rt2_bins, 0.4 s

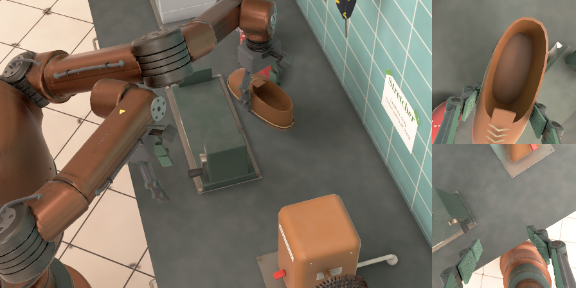R 412 222 234, 20 14 -97, 47 -88 -3, 87. L 434 631 123, 0 0 -100, -39 -92 0, 79. Camera 1056 -513 1478, -36 53 -76, 86 50 -6

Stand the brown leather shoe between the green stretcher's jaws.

0 95 178 92 134 109 165 116 73 94 126 128 127 82 126
